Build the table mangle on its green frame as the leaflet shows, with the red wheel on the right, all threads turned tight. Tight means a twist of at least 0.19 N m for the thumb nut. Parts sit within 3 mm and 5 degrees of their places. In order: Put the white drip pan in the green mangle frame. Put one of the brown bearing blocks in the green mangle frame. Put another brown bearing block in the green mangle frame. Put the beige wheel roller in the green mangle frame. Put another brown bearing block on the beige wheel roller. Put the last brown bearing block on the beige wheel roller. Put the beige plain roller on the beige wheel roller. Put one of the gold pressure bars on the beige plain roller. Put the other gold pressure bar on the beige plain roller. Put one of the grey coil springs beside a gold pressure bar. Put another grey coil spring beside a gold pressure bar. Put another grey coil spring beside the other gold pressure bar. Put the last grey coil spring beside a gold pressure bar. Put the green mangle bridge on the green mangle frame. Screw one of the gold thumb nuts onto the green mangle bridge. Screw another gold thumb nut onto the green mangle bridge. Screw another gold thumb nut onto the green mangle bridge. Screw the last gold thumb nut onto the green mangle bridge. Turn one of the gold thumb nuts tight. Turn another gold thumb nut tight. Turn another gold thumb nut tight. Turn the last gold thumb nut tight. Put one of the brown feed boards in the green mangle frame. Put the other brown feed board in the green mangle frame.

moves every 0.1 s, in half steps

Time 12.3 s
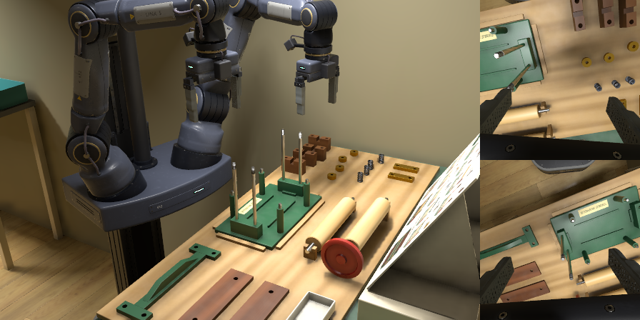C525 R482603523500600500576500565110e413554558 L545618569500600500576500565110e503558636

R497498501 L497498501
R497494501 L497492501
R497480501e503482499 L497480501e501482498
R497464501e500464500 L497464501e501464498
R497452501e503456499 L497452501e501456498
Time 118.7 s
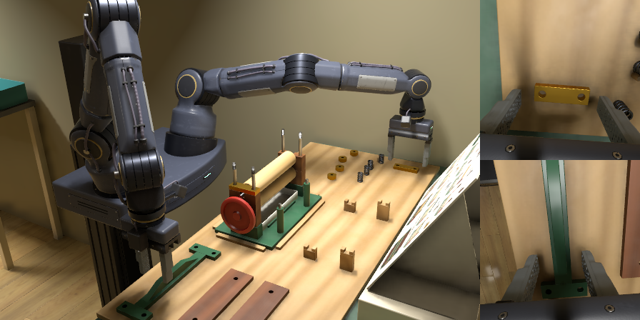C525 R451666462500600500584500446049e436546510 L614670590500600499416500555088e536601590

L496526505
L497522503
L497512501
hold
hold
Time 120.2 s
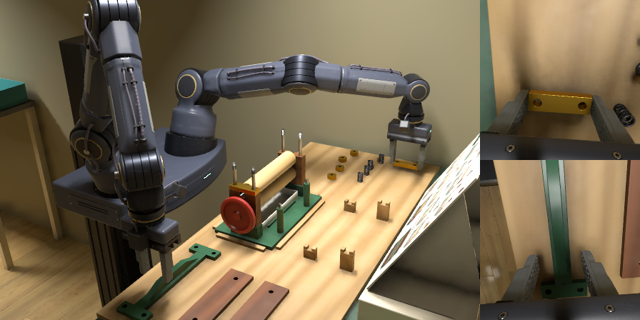C525 R451666462500600500584500446049e436546510 L614673591500600501416500555070e536600589

L475426493e478458481
L453428484e459444465
L433438478e442438453
L419444471e429436447
L411448468e423438451
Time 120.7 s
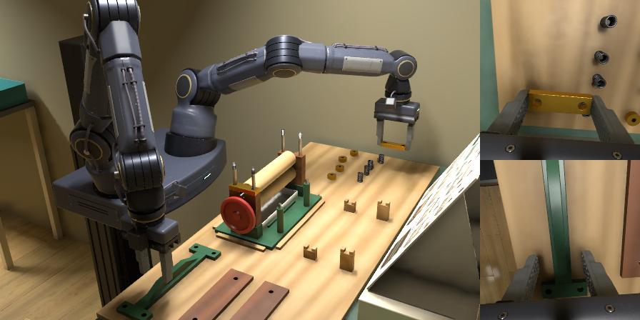C525 R451666462500600500584500446049e435546510 L600654586501600500416501555070e522584579

L411450470e422444459
L409450469e419448467
L412450471e418454473
L413450469e417458479
L411448468e416460483
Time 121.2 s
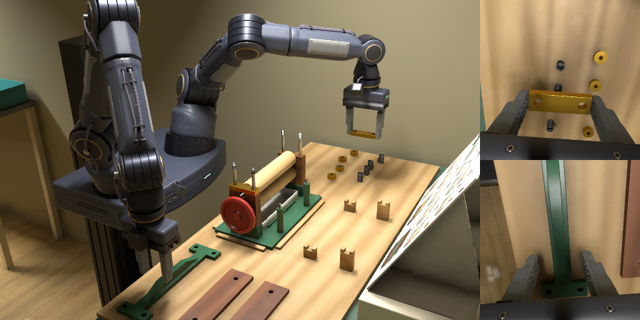C525 R451666462500600500584500446049e436546510 L576641577501600500416500555070e499569570

L411448470e413464488
L411450470e414470493
L411450470e414474497
L411450468e413476499
L411456470e416482503
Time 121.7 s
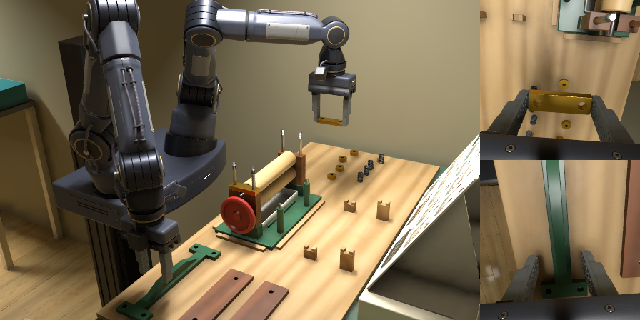C525 R451666462500600500584500446049e436546510 L552627568501600500416500555070e473560568

L409468469e413490504
L405480467e413496506
L418492473e426500505
L435500478e442504503
L462512488e468508499
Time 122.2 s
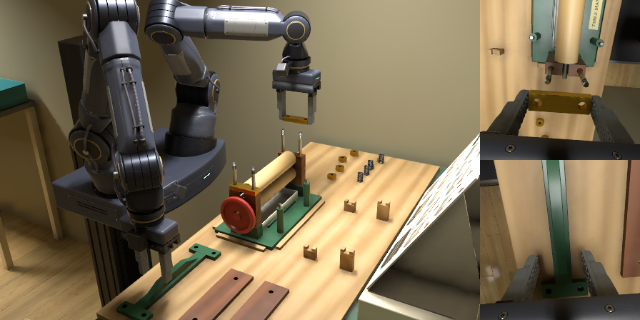C525 R450666462500600501584500446049e436546510 L529623559501600501416500555070e452559570

L480518496e486508496
L493512501
L499502502
hold
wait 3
L500500504
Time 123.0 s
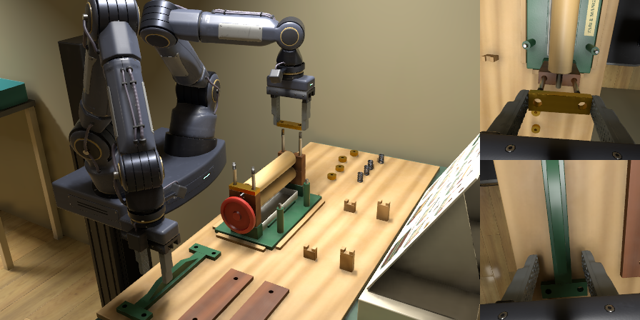C525 R451666462500600501584500446049e436546510 L527626558500600501416500555070e450560569

L501500507
hold
hold
hold
L499500502
L500504500
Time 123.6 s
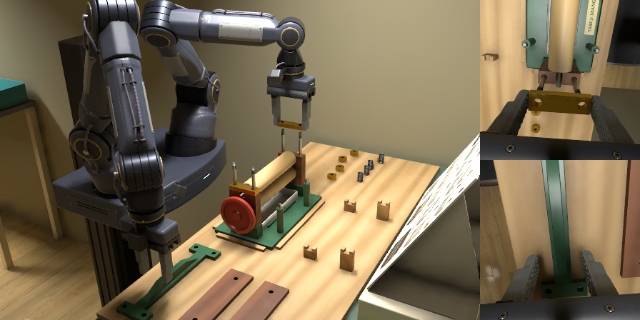C525 R451666462500600501584500446049e436546510 L527626559500600501416500555070e450560569

L501508498497500501500
L500510500
L499510502
L498508504
L498508504
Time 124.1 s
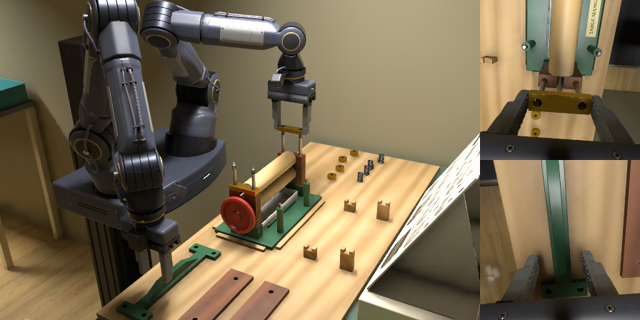C525 R451666462500600501584500446049e436546510 L527629558500600500416500555070e450561569

hold
hold
hold
L501518503
L501538503
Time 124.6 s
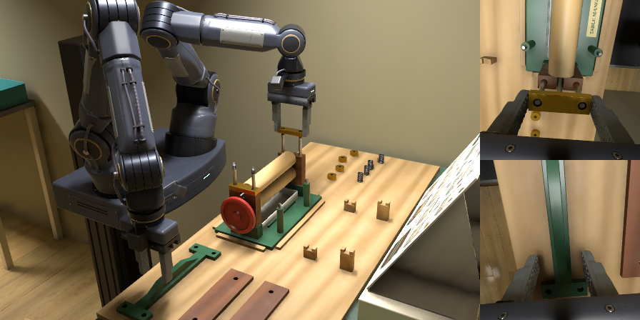C525 R450666462500600500584500446049e436546510 L527632558500600499416500555070e451561568

L499552502e504522480
L499556502
L498544504
L498526504500500500510
L498510504
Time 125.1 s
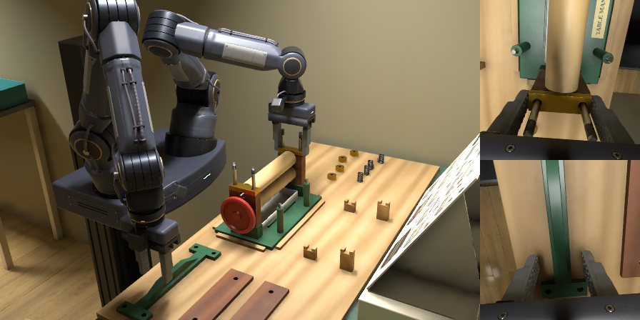C525 R451666462500600501584500446049e436546510 L527644558500600500416500555070e452566564

hold
hold
L501496503
L502486505
L507476514
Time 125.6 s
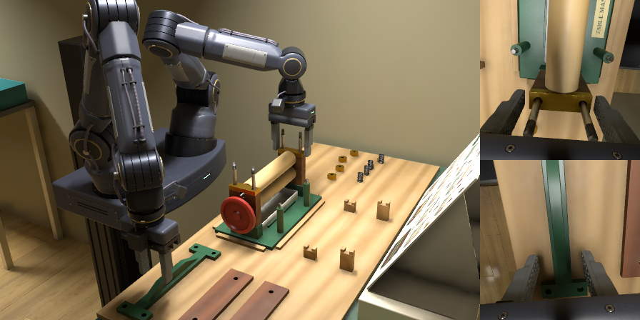C525 R451666462500600501584500446049e436546510 L528643558500600500416500555080e452565564

L520472535
L535476555500500500494
L551486559e550488504
L562496553500500500485e564496499
L575514537e579506493
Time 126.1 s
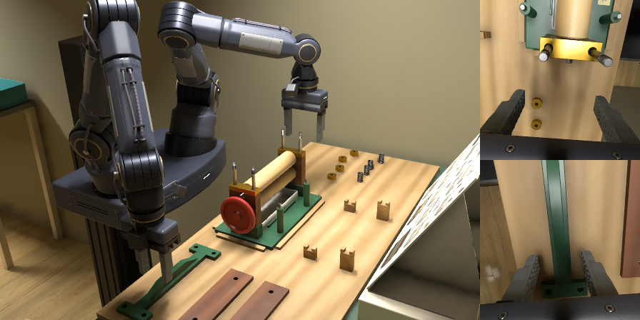C525 R451666462500600501584500446049e436546510 L538639570499600500416500555080e463561567

L588530523500500500474e594520491
L595540513e598530490
L594542510501498498490e596536494
L594544510e595540498
L592548509499500497494e593548501
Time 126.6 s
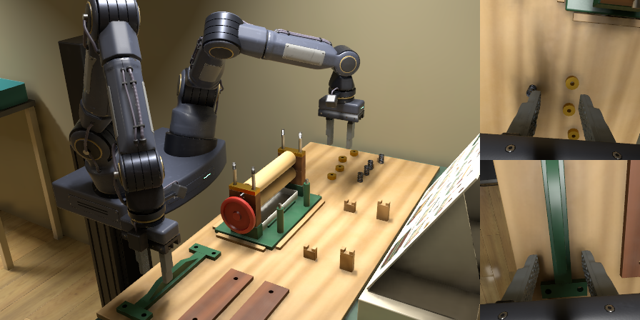C525 R451666462500600500584500446049e436546510 L561648574499600501416499554044e489569565

L577556508
L552562505
L527558503
L510548502
L502524501
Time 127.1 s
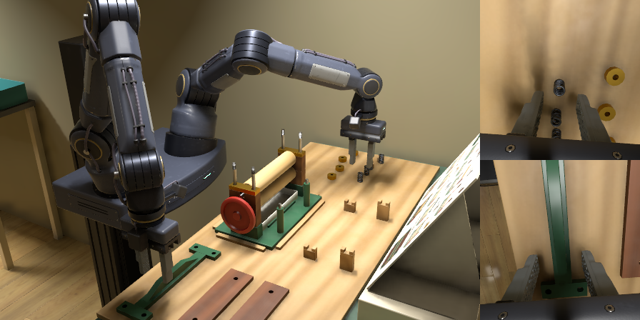C525 R451666462500600500584500446049e436546510 L577664576500600500416500554038e504580566

L499506502
hold
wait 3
L498498499
hold
hold
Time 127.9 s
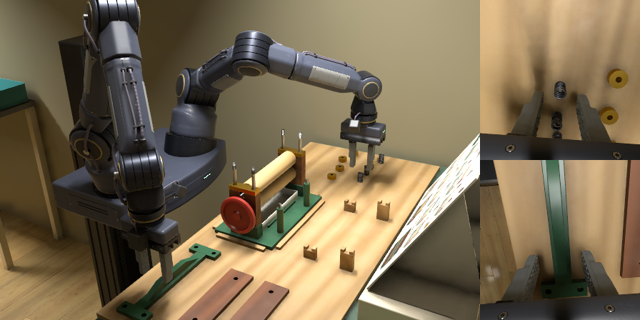C525 R451666462500600500584500446049e436546510 L577666575500600500416500554038e504580565

hold
L499514502
L498528504499500502500e509522493
L498534504
L499528502
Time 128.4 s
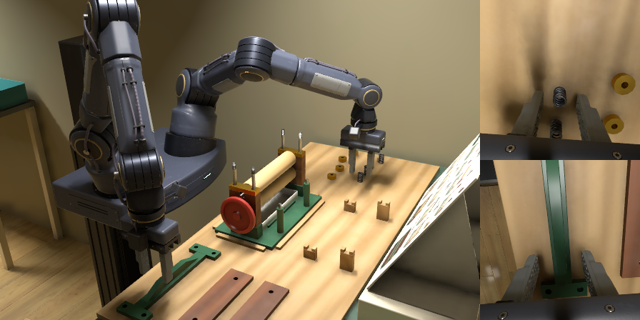C525 R451666462500600500584500446049e436546510 L577671575499600500416500554038e505583564

L499516502
hold
hold
L497498501500500500462
hold
hold
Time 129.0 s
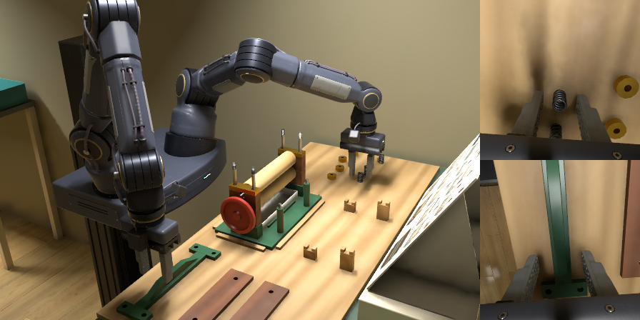C525 R451666462500600500584500446049e436546510 L577673575499600500416500554036e506584564

hold
hold
hold
L499496502
L499478502
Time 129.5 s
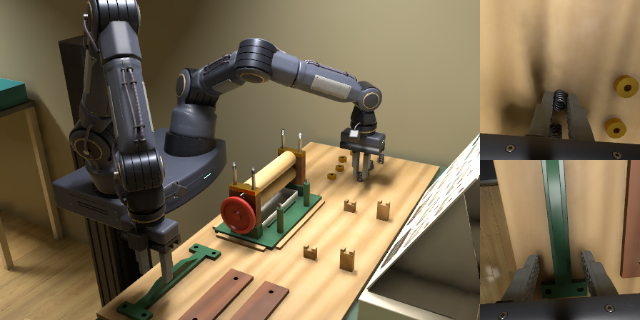C525 R451666462500600500584500446049e436546510 L577672575499600500416499554015e506584564

L497456501
L491426496
L483406488e467460505
L471404476e454462500
L461408465e448462499
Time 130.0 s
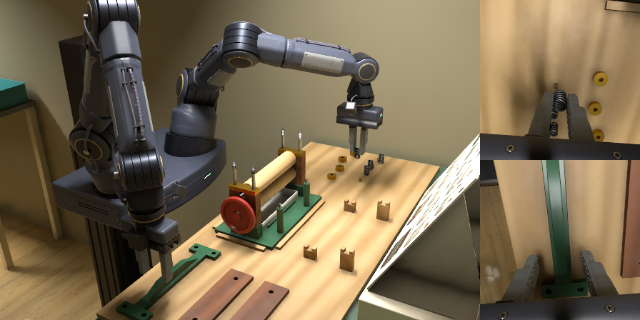C525 R451666462500600500584500446049e436546510 L572650571500600500416500554015e498574565

L452408460e444462499
L450410459e445466502
L452412460e450470504
L450412459e453474508
L446424453e452478505
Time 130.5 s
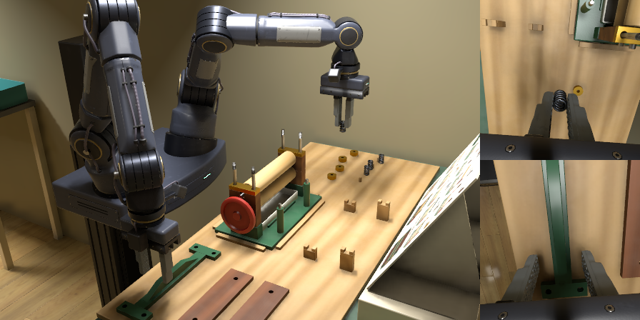C525 R451666462500600501584500446049e436546510 L559626559500600500416500554015e482565566

L440440448e450486500
L430462439e442496492
L422486433
L417496429
L417498429
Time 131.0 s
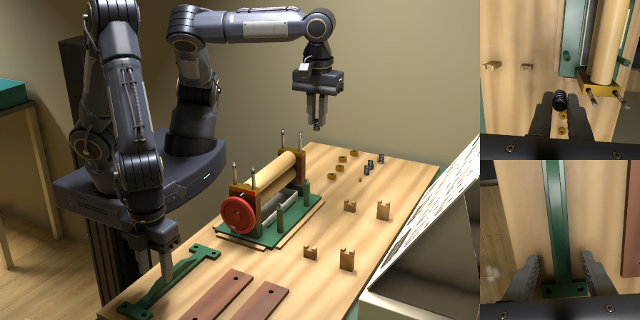C525 R451666462500600501584500446049e436546510 L539619540500600500416500554015e466563565

L419498430e444516489
L419500430e446520488
L417500429e452518490
L417498429e457516492
L418498432e464518493
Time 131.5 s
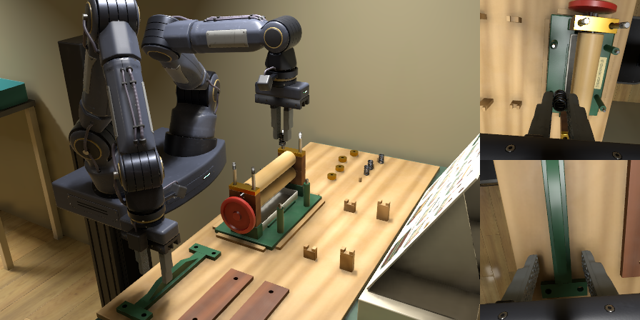C525 R451666462500600500584500446049e436546510 L516619520500600500416500554015e452568562

L420498433e468520493
L432498442e477518492
L444502454
L464512471
L483520488
